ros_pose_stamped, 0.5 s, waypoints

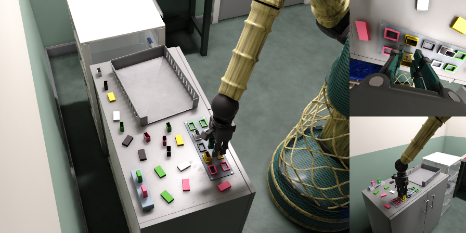R 730 -177 59, 1 0 -100, -36 -93 0, 25. Base. Camera 1398 350 1264, -41 -47 -78, -77 64 2
pose: {position: {x: 0.7297, y: -0.1774, z: 0.0595}, orientation: {x: -0.983, y: 0.181, z: -0.005, w: 0.001}}
gripper: {position: 0.0251}
base: {forward: 0.0000, left: 0.0000, turn_left: 0.000}

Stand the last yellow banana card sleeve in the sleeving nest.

pose: {position: {x: 0.7300, y: -0.1764, z: 0.0482}, orientation: {x: -0.984, y: 0.177, z: -0.007, w: -0.003}}
gripper: {position: 0.0233}
base: {forward: 0.0001, left: 0.0000, turn_left: 0.000}
